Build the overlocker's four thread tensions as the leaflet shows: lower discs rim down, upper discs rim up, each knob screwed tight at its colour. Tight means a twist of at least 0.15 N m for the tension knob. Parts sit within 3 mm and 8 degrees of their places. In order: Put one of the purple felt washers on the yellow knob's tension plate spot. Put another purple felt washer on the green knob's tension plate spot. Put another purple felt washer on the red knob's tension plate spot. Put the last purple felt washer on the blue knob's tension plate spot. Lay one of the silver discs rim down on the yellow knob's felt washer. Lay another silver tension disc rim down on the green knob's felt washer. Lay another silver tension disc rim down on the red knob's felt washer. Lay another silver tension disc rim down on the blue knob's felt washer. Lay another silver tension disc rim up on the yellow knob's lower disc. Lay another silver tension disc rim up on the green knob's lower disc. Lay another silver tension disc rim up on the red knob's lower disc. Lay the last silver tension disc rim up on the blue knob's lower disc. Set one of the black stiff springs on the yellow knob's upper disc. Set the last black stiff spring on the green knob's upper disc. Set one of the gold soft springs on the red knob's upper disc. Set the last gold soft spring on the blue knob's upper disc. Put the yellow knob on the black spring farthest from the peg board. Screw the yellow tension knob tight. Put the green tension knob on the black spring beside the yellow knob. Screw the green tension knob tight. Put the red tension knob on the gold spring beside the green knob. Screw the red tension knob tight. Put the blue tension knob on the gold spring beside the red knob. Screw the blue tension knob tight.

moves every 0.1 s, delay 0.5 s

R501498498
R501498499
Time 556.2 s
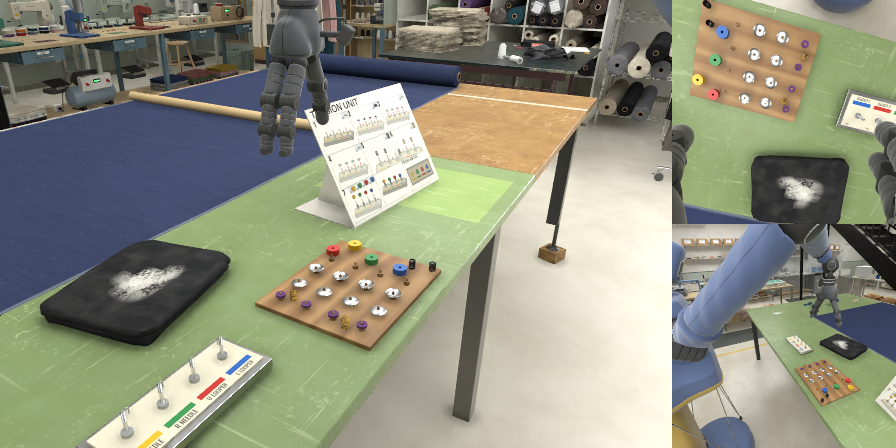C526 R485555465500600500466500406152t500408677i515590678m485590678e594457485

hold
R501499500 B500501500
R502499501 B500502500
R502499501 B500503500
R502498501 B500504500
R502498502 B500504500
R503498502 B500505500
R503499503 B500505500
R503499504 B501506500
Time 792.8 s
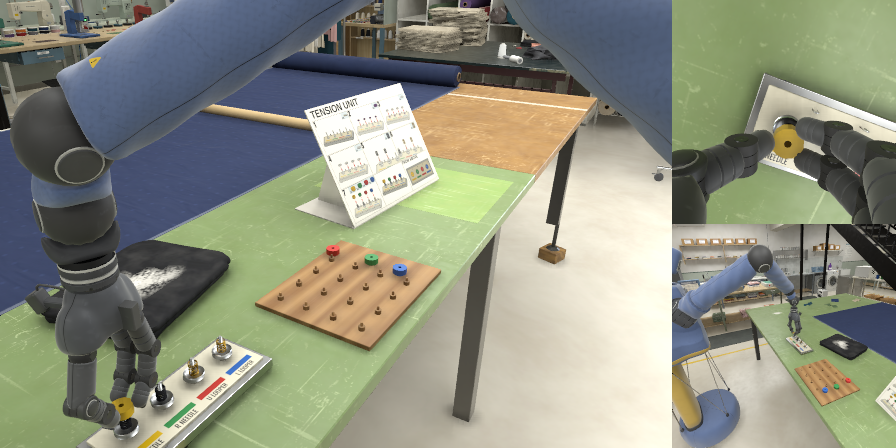C526 R432620381500600500532500595017t500480676i515519677m485520677e529480395

R502499500500551500500
R502500499501550500500e500518509
R502500500500550500500
R503499500500550500500
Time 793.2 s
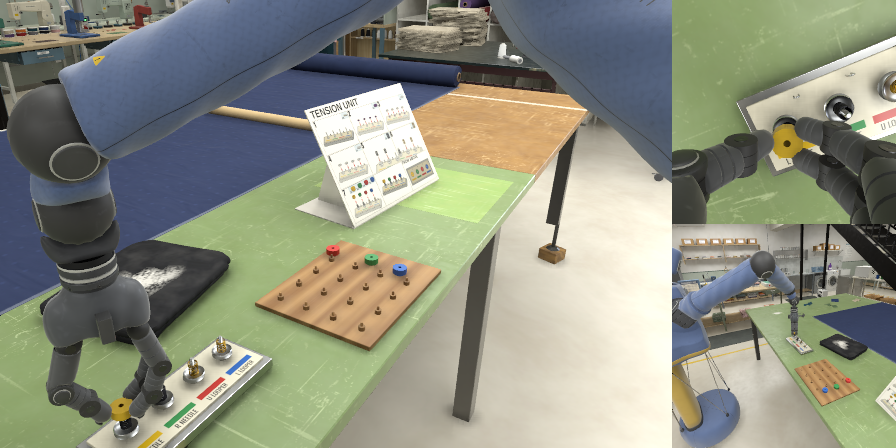C526 R432620382500600500588500548017t500480676i515519677m485519677e531486399

R503499500500550499500e500516507
R503499499500550499500
R503500499500551500500
R503499499500550500500e501515507
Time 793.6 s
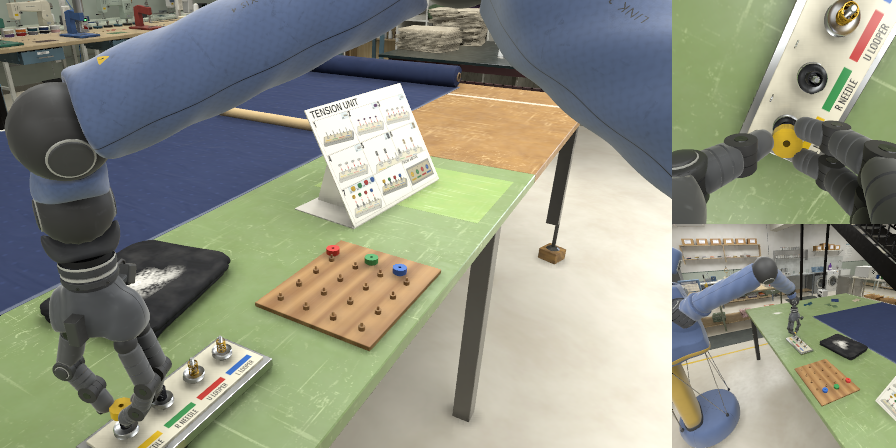C526 R432620382499600500597501475017t500479676i515518677m485519677e532492403

R503499499500550499500
R503499499500550499500e498515505
R502499499500550500500
R502499499500549500500
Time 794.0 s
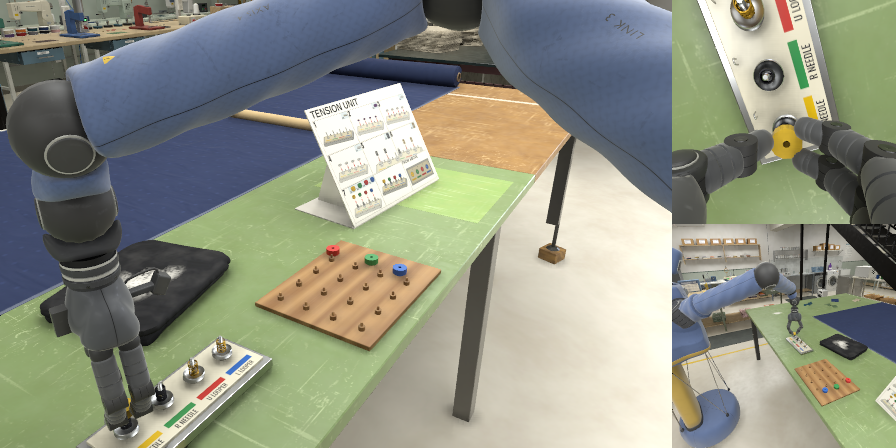C526 R432620383499600500555500416017t500479676i515518677m485519677e533497406

R502499498500548500500
R502499498500546499500
R501499498500544499500
R501499498501544500500e498497498
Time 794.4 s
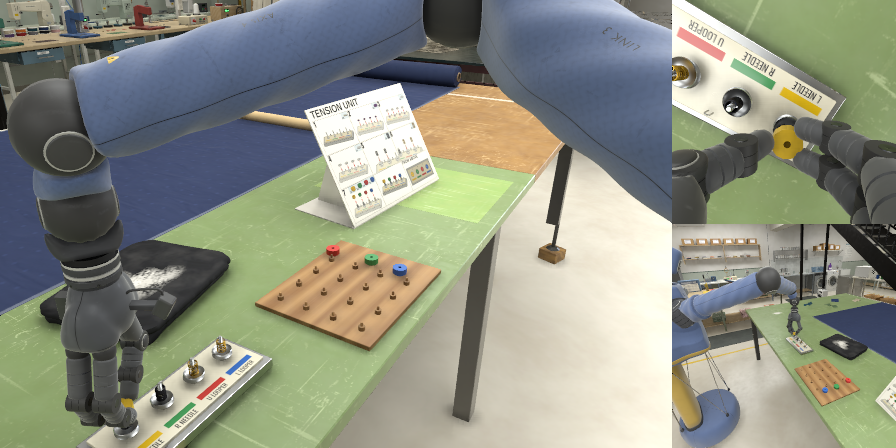C526 R433620383500600500484500401017t500480676i515518677m485520677e534502409

R501498498501545500500
R500498498500545500500
R500499498500544500500
R500499498500544500500e498499499
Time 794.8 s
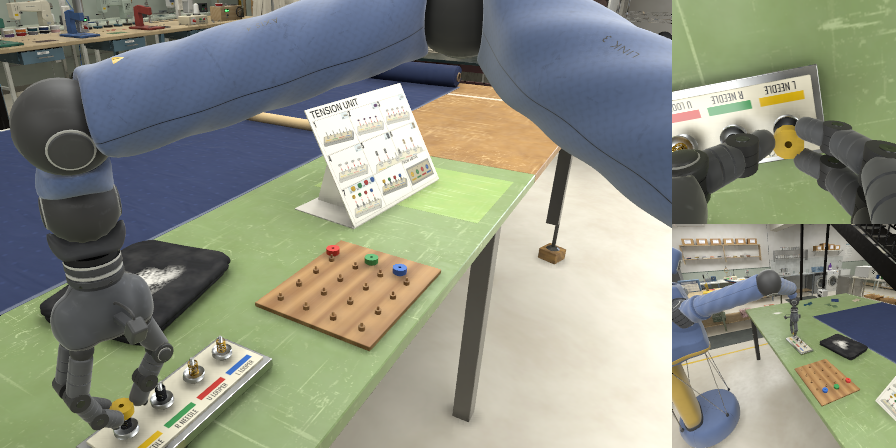C526 R433620383500600500424500435017t500481676i515519678m485520678e535505410

R500499498500545500500
R500499498501547500500
R500499498501546500500
R500499499500529500500
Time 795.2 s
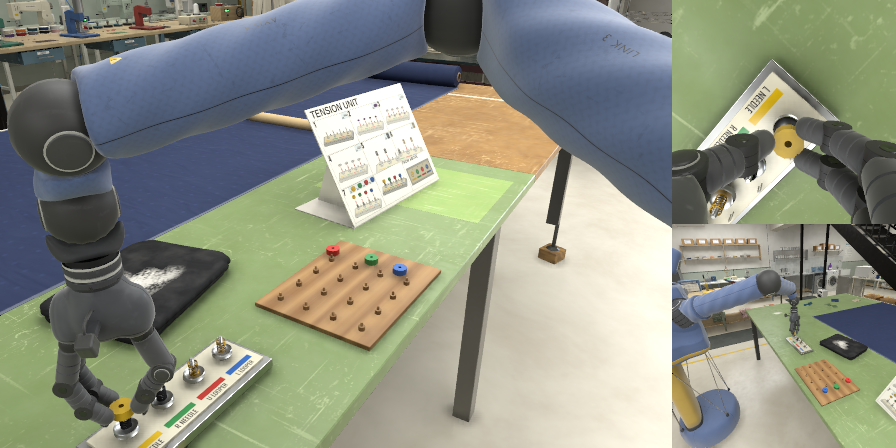C526 R433620382500600500400500496017t500481676i515519678m485520678e535505410

R500499499
R500499499500501500500
hold
Rt500505498i500497499m500497499
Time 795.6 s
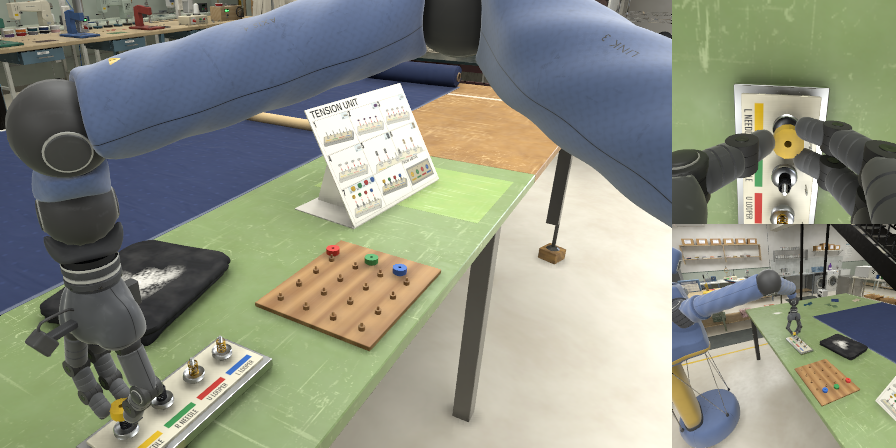C526 R433620382500600500420500559017t500480676i515519678m485520677e534505410

R501498499t500502500i500499500m500499500e499498499
R501497499t500499500i500501500m500501500e499494497
R501496499t500498500i500502500m500502500e498492496
R501495499500497500500t500497500i500504500m500504500e498491496
R501495499500480500500t500496500i500504500m500504500e499490496
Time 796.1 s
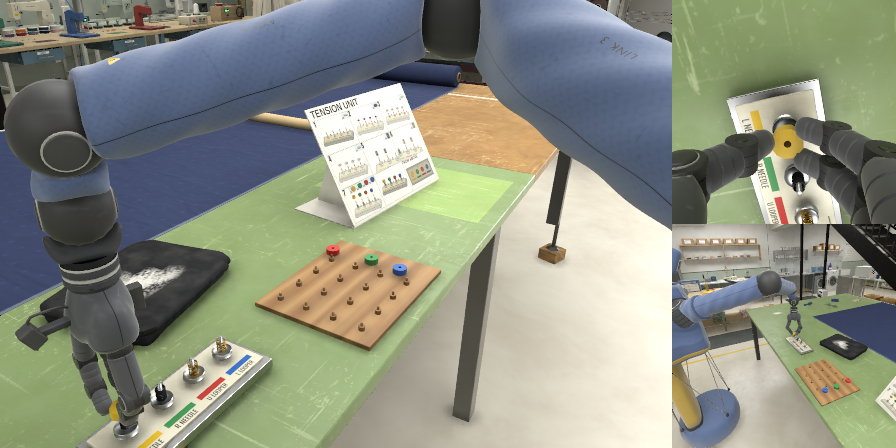C526 R433620382500600500431500573017t500480676i515519677m485520677e534506410

R501496499500461501500m500503500e499491496
R501497500500452500500t500497500i500503500e498491495
R501497500500450500500m500501500
R501498500500450500500
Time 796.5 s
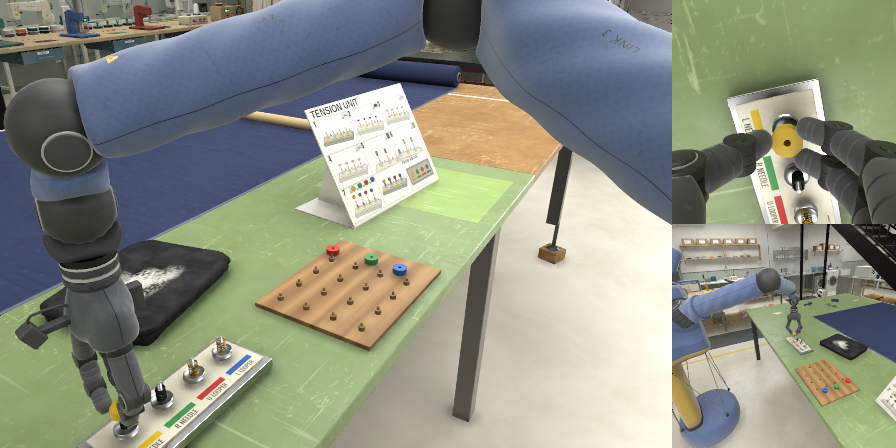C526 R433620382500600500431500572020t500478677i515521678m485521678e534503409

R501498500500450500500t500499500e498491495
R501498500500450500500
R500498500500453500500m500501500
R501498499500455500500e497492495
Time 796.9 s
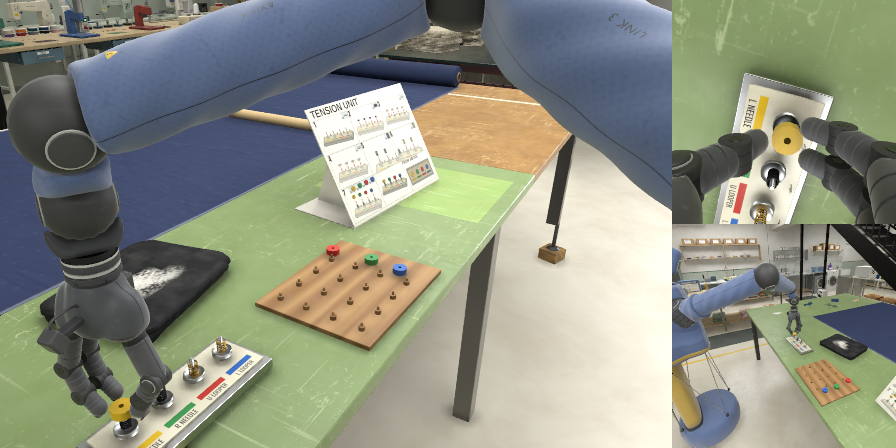C526 R433619382500600500403500524028t500474677i515524678m485524678e534498407

R500498499500456501500e498499499
R500499500500454501500e498500499
R500499500500452500500
R500498499500450500500
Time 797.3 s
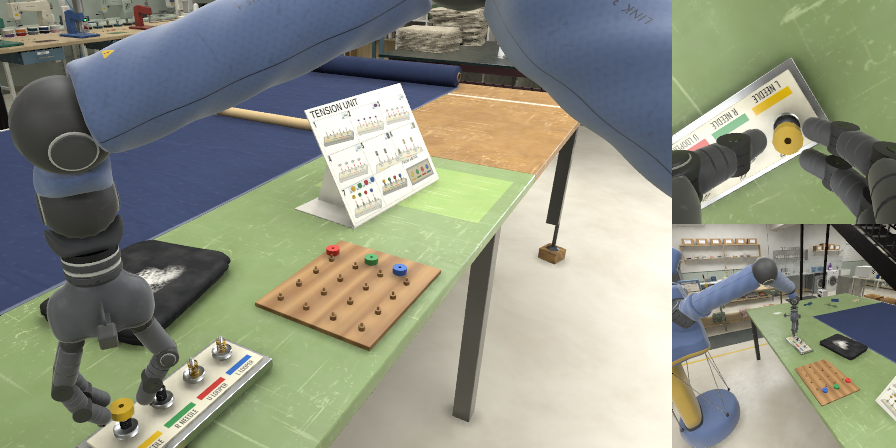C526 R433619383500600500412500452030t500473677i515525678m485525678e533492404

R500498498500450500500e494490492
R500498498500450500500
R500499499500450501500
R499498498500450501500
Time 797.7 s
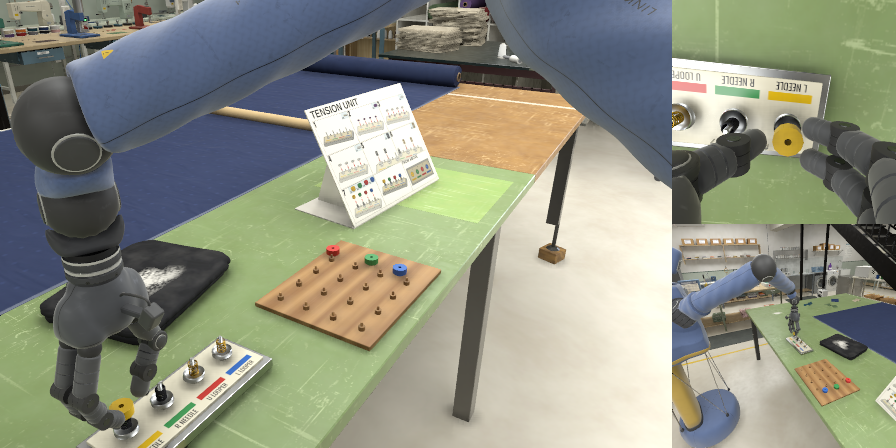C526 R433619383500600500461500408030t500473677i515525678m485526678e533489402

R500498498500450500500e493490489
R500498497500449500500
R499498498500449501500
R500498498500450501500
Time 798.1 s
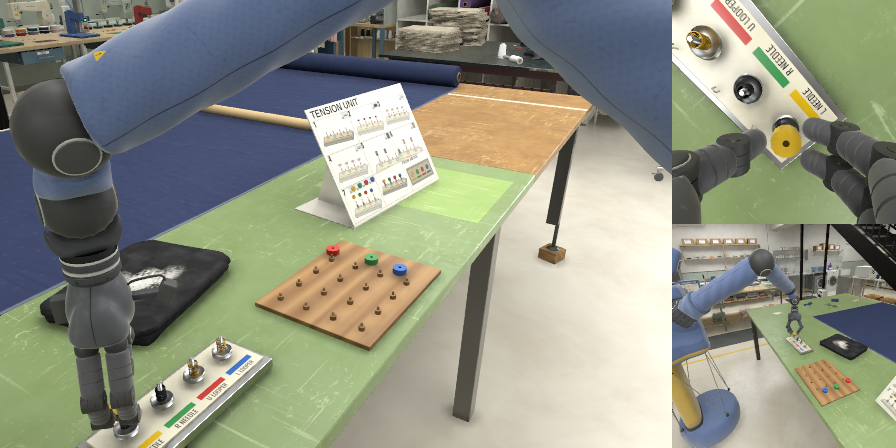C526 R432619383500600500534500406030t500473677i515525678m485526678e531484398

R501498497500452500500e494494493
R501498497500452500500e497501499
R501499498500452500500e498504502
R501499498500453501500e498504502
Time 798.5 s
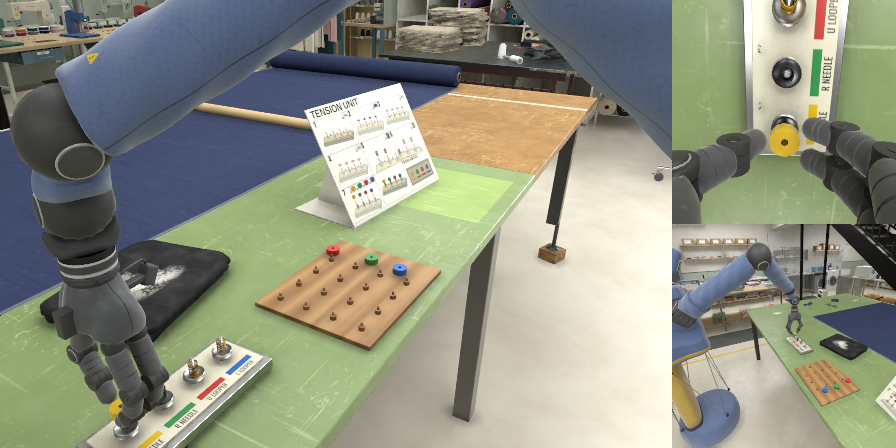C526 R432619383500600500589500455030t500473677i515525678m485526678e529477393

R500498498500452501500e498503501
R501498498500452500500e498503501
R501498498500452500500e498504501
R501498498500452500500e498503501
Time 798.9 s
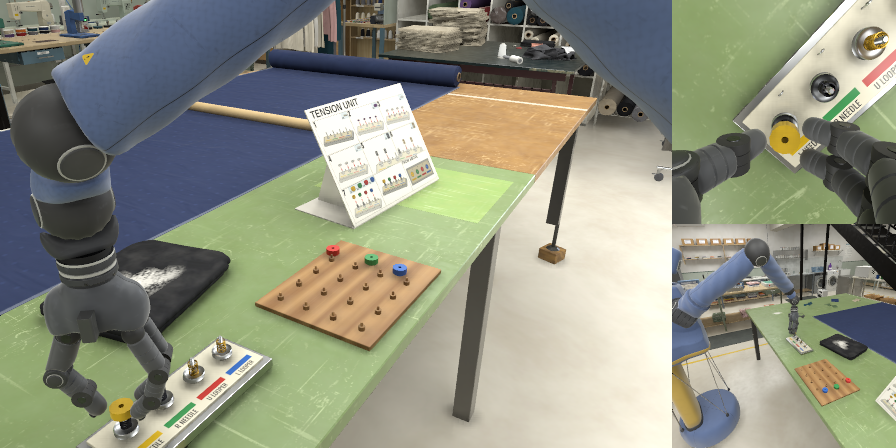C526 R432619382500600500597500526030t500473677i515525678m485526678e527473389

R502499498500452500500t500502500i500499500e498503501
R502499499500452500500t500507498i500495499m500495499e498503501
R501500499500456500500t500505500i500496500m500496500e498505502
R501500499500473500500t500504500i500496500e499508505
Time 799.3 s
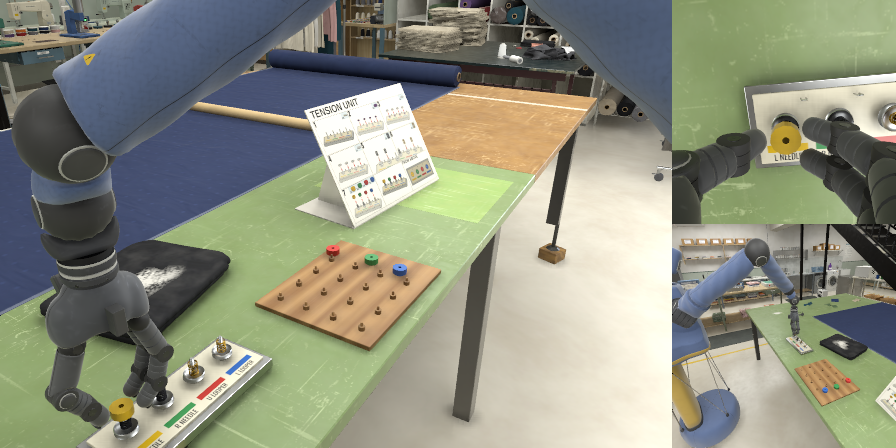C526 R432619382500600500556500583030t500473677i515525678m485526678e527473389

R501501499t500503501i500497501m500497501e500511508
R501501499500499500500t500498500i500496500m500496500e500512509
R501501499i500501500m500496500e500512509
Rt500504499i500497499m500498499
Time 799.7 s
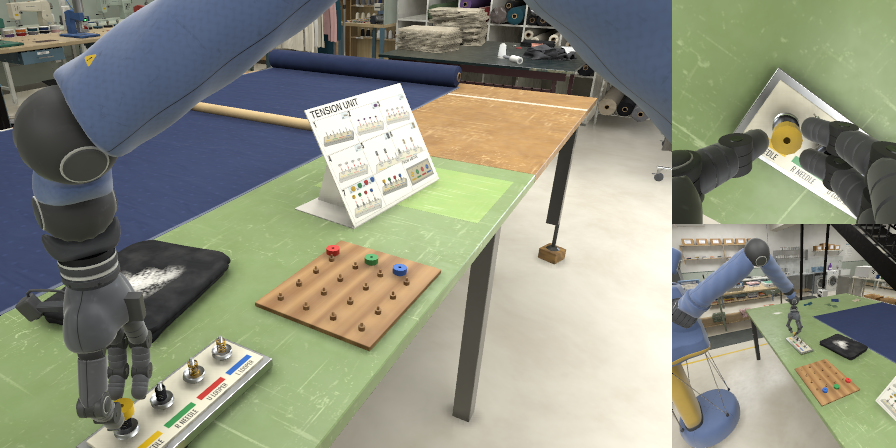C526 R432619382500600500489500599024t500477676i515523678m485524677e527473389

Rt500512497i500493498m500495498
Rt500518494i500488496m500491497
Rt500513495i500490497m500493497
hold
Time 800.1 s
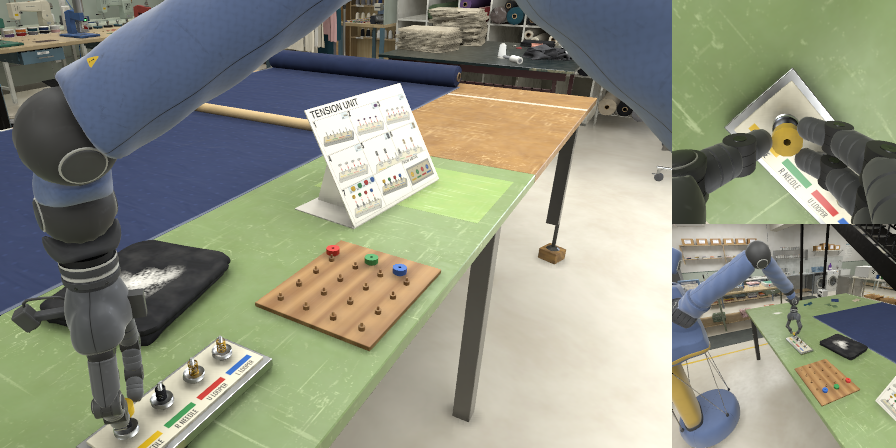C526 R432620382500600500473500596021t500477677i515521678m485521678e528476391

Rm500492498
R500498499500503500500m500493498
R500499499500517500500t500513495i500489496
R499499499500532500500t500515495i500488496m500491497e502517512
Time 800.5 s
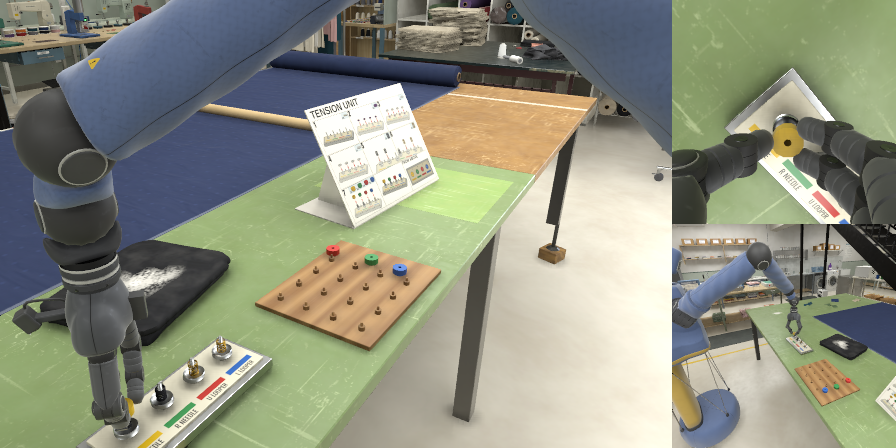C526 R433620381500600500473500596018t500480676i515520678m485519678e528477392

R499499499501542500500t500516493i500487495m500490496e504524517
R500499499501548500500t500517493m500489496
R500499499500550500500i500487495
R500499500500551500500e502519512
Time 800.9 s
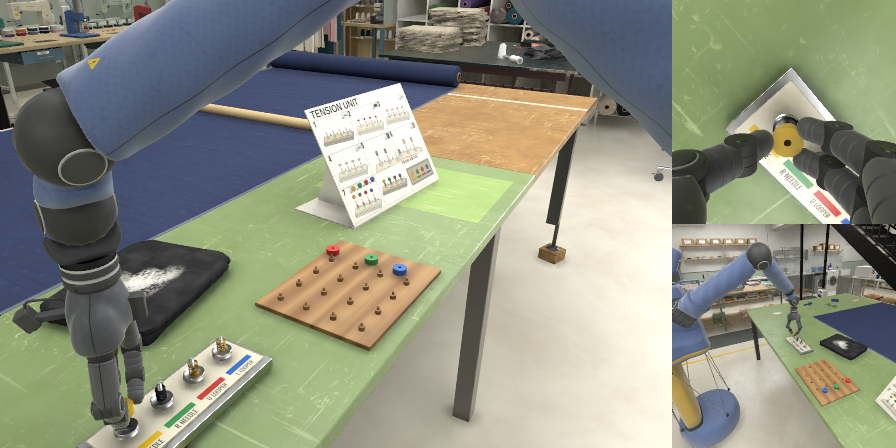C526 R433621382500600500478500598018t500480676i515520678m485519678e528477392

R500499500500550500500
R501499500500550500500e501518510
R501499500501550500500
R502499500501550500500e500517508
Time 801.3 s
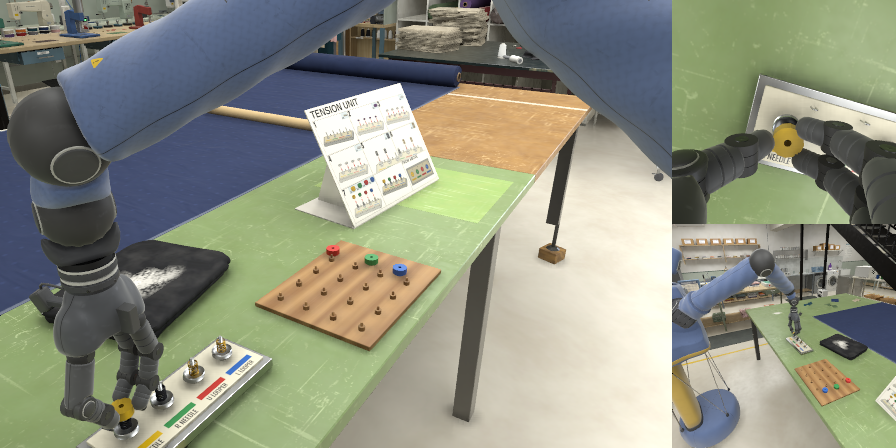C526 R432621381500600500540500591016t500480676i515520678m485518677e530484398

R502499500500550500500
R502499500500550500500
R503499499500549499500e500516507
R503499499500551499500
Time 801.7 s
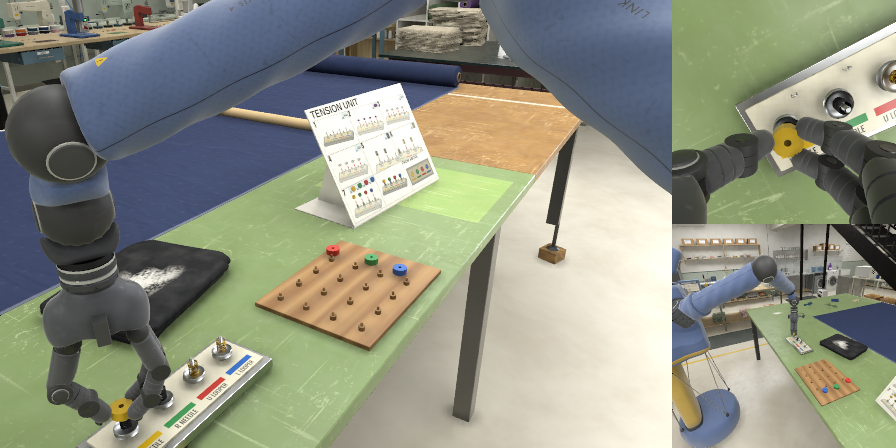C526 R432621382500600500592500540016t500480676i515519677m485518677e531490402

R503499499500550500500
R503499499500550500500e500515506
R503499499500550499500
R503499498500550499500e499514505
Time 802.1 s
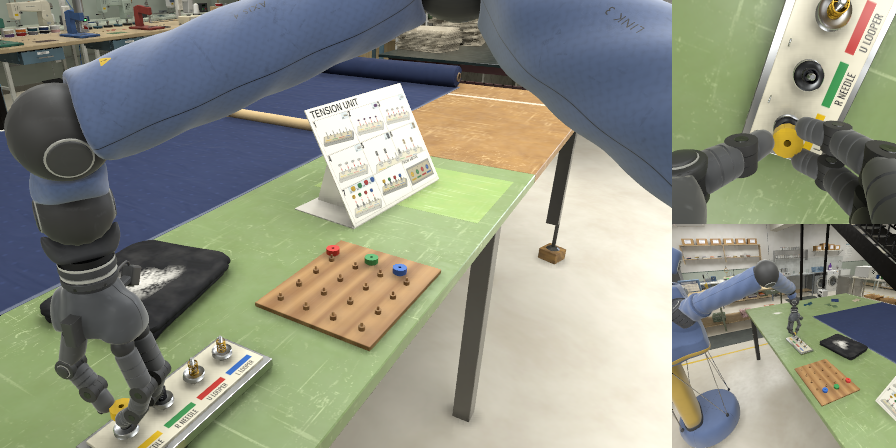C526 R431621382499600500594501467016t500480676i515519677m485518677e533495405

R503498498500550500500
R503498498500549500500e500514505
R502498498500547500500e499507502
R502498498500545500500
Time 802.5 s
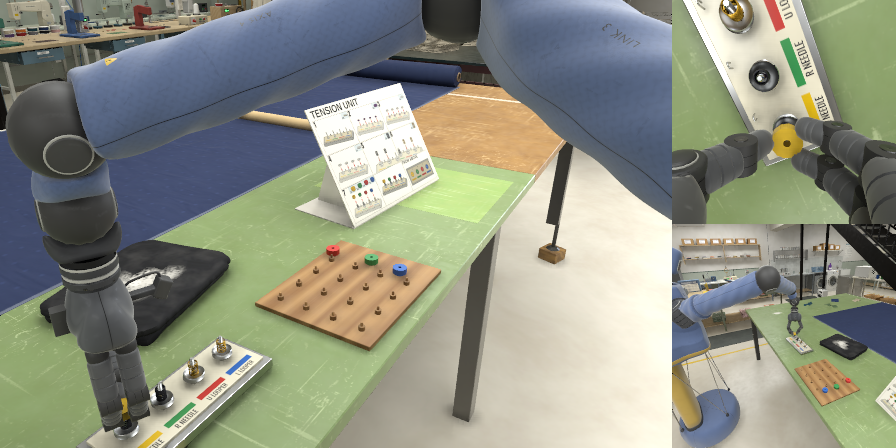C526 R432621383499600500547500412016t500480676i515519677m485517677e534501408

R502498498500542500500e496491495
R502498498500537499500e495479490
R501498498500532500500e495476488
R501498498500526500500
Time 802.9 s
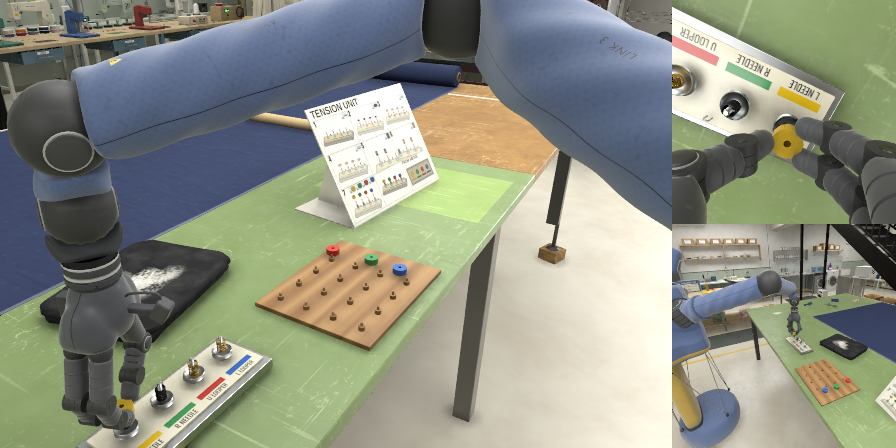C526 R432621383500600500476500403016t500480676i515519677m485518677e534505410

R502497498500523500500
R501498498500523500500e499502501
R501498498500523500500e497493496
R501497498500523500500e497492495
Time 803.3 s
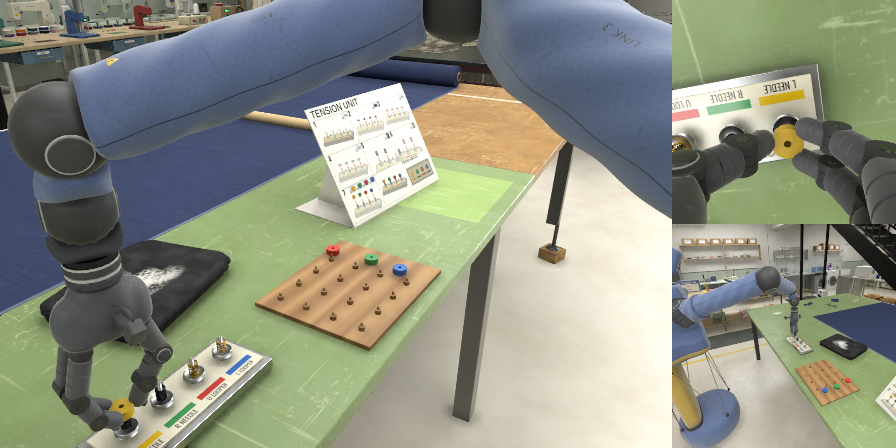C526 R433621383500600500426500433016t500481676i515519677m485518677e534501408

R501498498500523500500
R500498498500524500500
R500498498500524500500
R500498498500522500500
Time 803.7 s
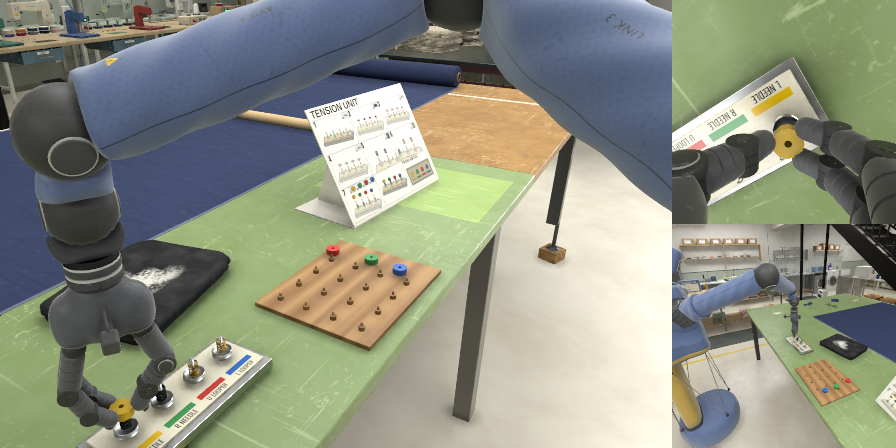C526 R433621383500600500407500463015t500481676i515519677m485519677e534498406

R500498499500516500500
R500498499500512500500
R500498499501509500500
R500498499501508500500
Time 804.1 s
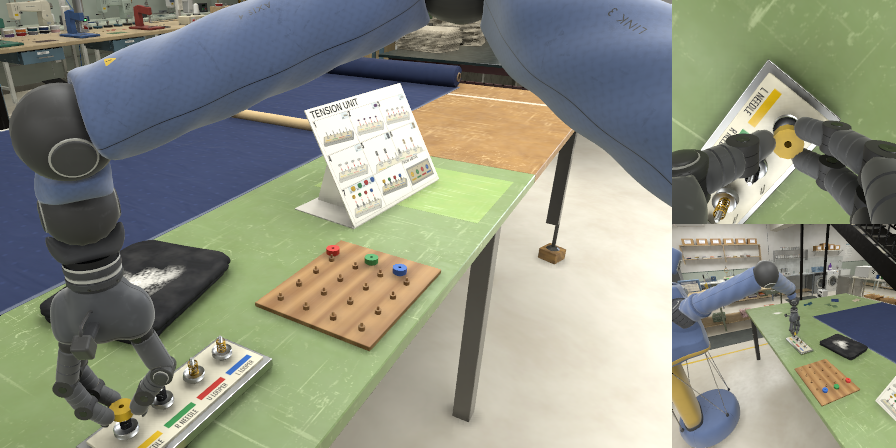C526 R433621382500600500400500496015t500481676i515518677m485519677e533496405

R500498499500508500500
R500498499500508500500e500499500
R500498499500508500500e498495497
R500498499500508500500
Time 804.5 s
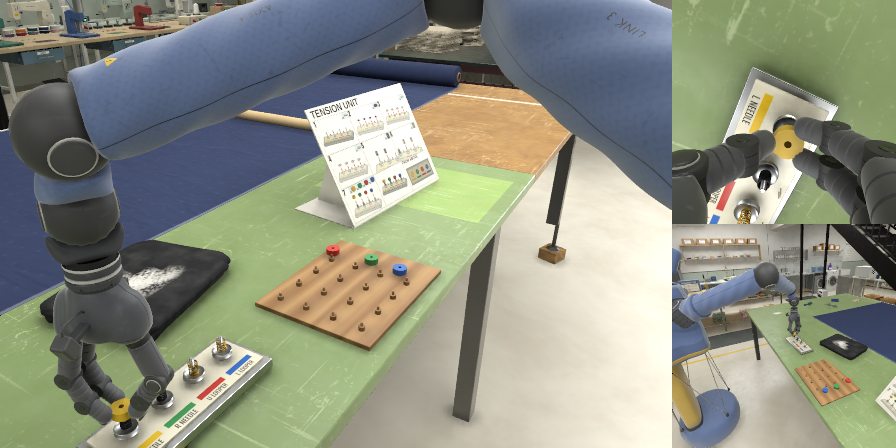C526 R433621382500600500402500518015t500481676i515518677m485519677e533497406

R501498499500497500500e499506502
hold
hold
hold
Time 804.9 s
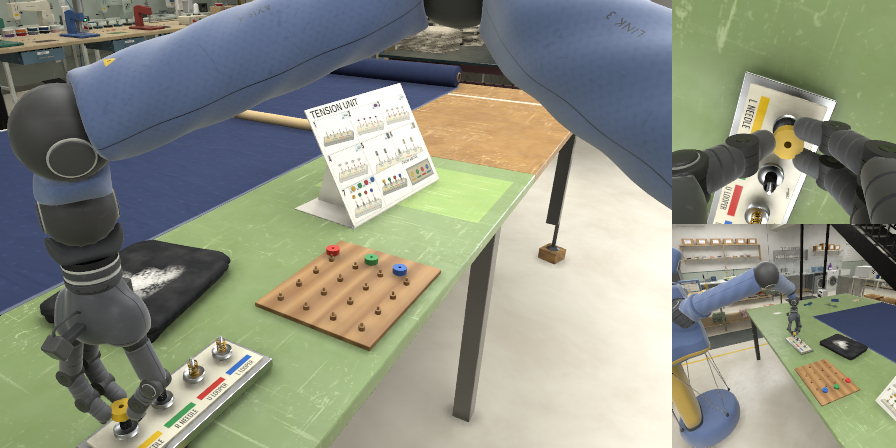C526 R433621382500600500404500529015t500481676i515517677m485519677e533497406

hold
Rt500508497i500495498m500494498
Rt500499500i500499500m500499500
Rt500498500i500501500m500501500
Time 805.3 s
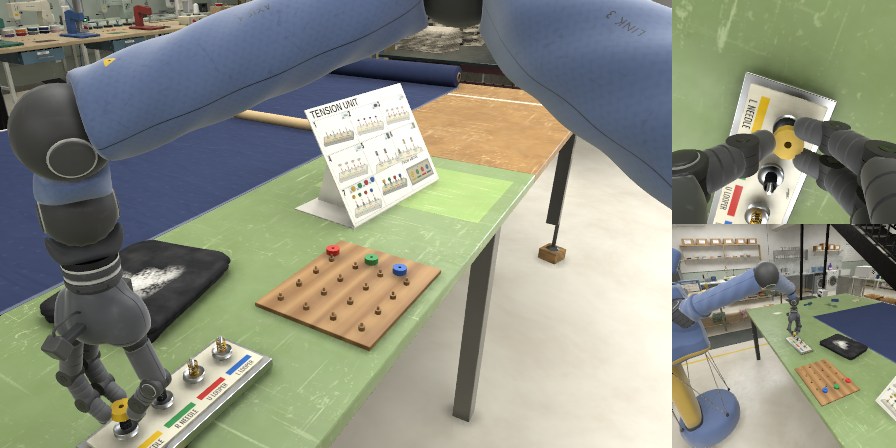C526 R433621382500600500404500528015t500481676i515518677m485519677e533497406

Rt500497500i500503500m500503500
Rt500497500i500504500m500504500
hold
Ri500503500
hold
R500495498t500497500i500502500m500501500
R500490498i500502500m500502500
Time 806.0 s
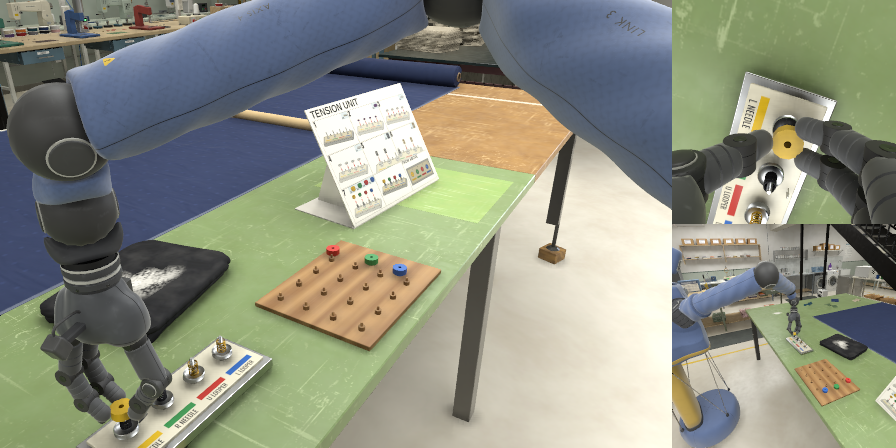C526 R433621382500600500404500528019t500478676i515519677m485521678e533497406

R504483503500497500500t500497500i500502500
R510479512500491500500
R518480523500487500500
R526488534500485500500e526486504
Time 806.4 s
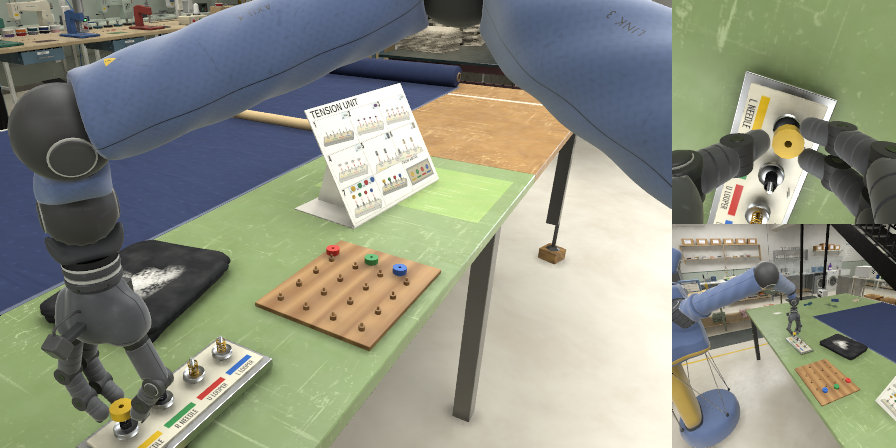C526 R433621382500600500404500528025t500476676i515523677m485524678e533497406

R530495540500484500500e528488505
R531497542501484500500e530496509
R531498541501483500500
R531498542501482500500
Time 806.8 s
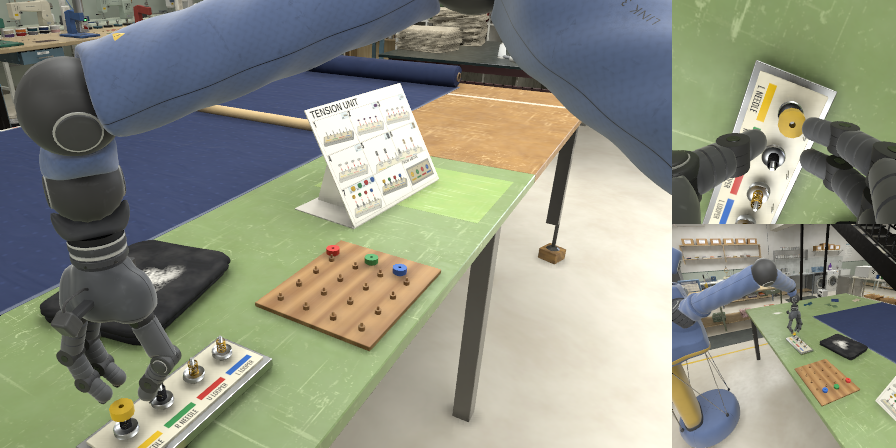C526 R436614386500600500402500520030t500473676i515525677m485526678e537494406

R531498542500481500500
R531498541500481499500
R531498541501481499500
R531498542501480500500e524507507
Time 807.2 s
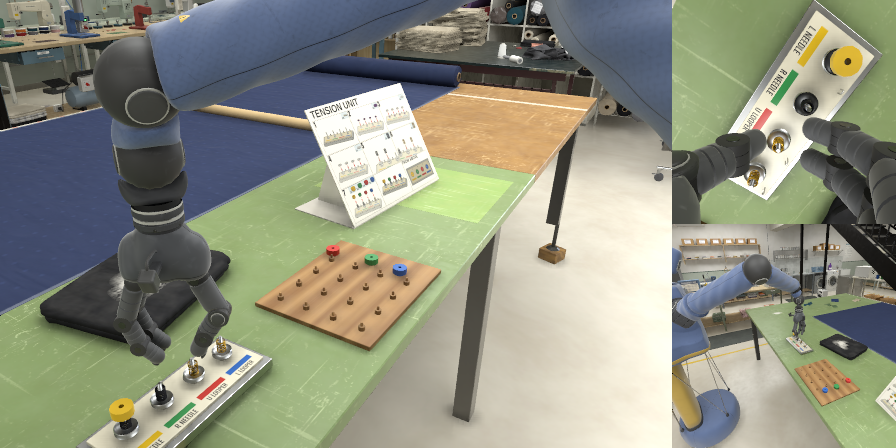C526 R448612403500600500400500496030t500473676i515525677m485526678e550489409

R532498542501479500500e524508507
R532499542501479500500
R531498542501479500500
R531498542501479499500
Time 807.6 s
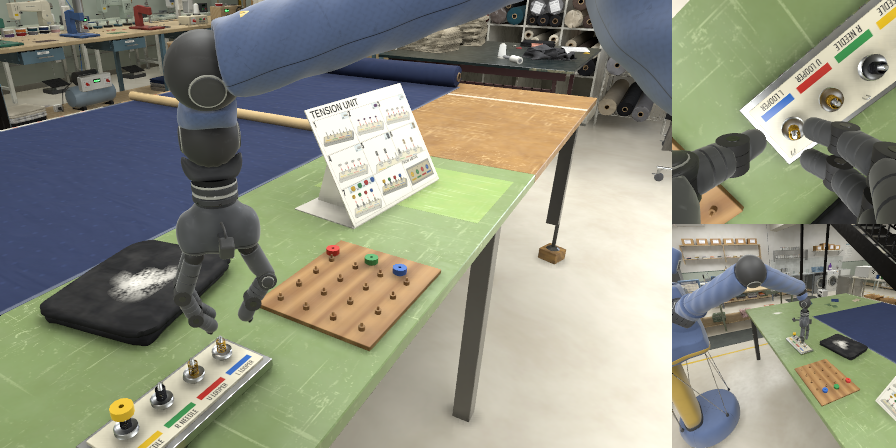C526 R461612422500600499405500469030t500473676i515525677m485526678e563490413

R530498541501480499500
R531498541501480500500
R532498542501479500500
R531497541502479500500
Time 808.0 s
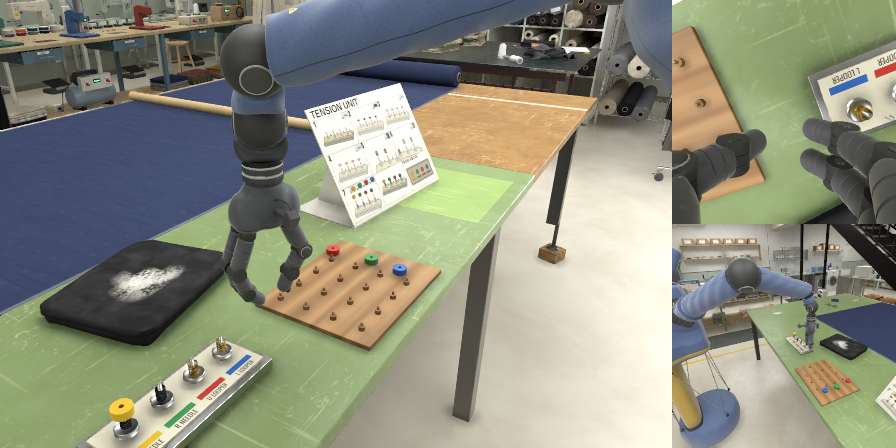C526 R474612441499600499419499441030t500473676i515525677m485526678e575492416

R531498541501480499500
R531498541501480499500e501504502
R531499542501481500500
R532501542501481500500
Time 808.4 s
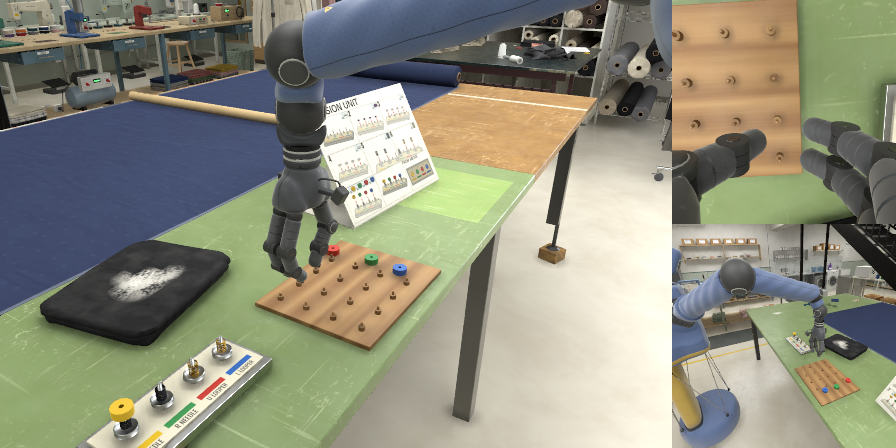C526 R487612459499600499441499419030t500473676i515525677m485526678e583492417

R531504541501482500500
R529510539502482500500
R525517533501483500500
R519523524501484500500
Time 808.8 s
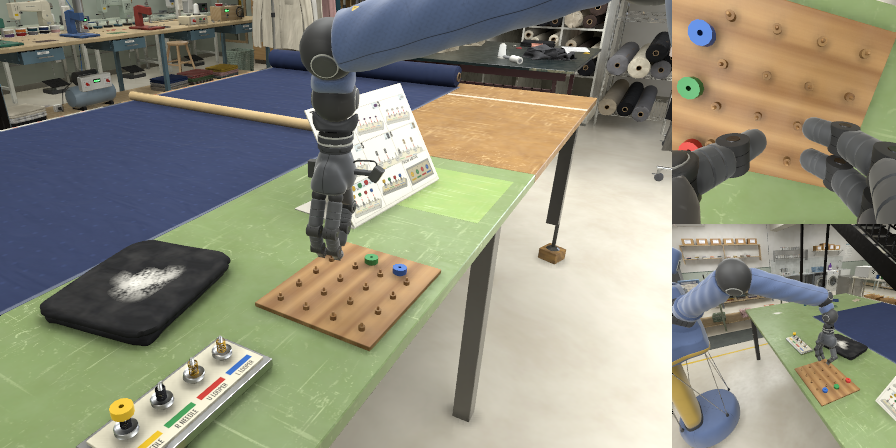C526 R500612478500600499468499405030t500473676i515525677m485526678e587492417

R512524515501485500500
R506519506501485500500
R503511501502489500500
R501504498
